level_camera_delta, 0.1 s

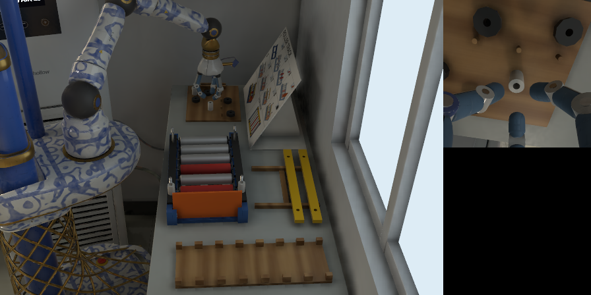R -36 996 1781, -2 100 -1, -30 -1 -96, 31, tips 0 -23 146, 20 12 147, -20 12 147. Base. Camera 1071, 0 57 82, 100 0 0

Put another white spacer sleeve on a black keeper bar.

R500501500501500500501t500501500i500500500m500500500 B500500500
